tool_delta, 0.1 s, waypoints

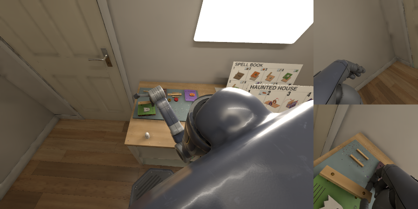R -28 574 469, -2 100 2, -7 -2 100, 8, tips 18 31 106, 18 62 108, 6 45 62, -10 42 56, -22 42 51. L -478 328 -125, -14 93 34, 91 25 -32, 96, tips 15 12 123, 21 -106 124, 4 -106 125, -13 -107 122, -28 -104 102. Base. Head -41 52. Camera 627, 0 79 62, 100 0 0

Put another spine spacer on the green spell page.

R500500502501499501492t500503498i501495498m500499501r500499501l500500500 L500500500500500500500 B500500500 E504500
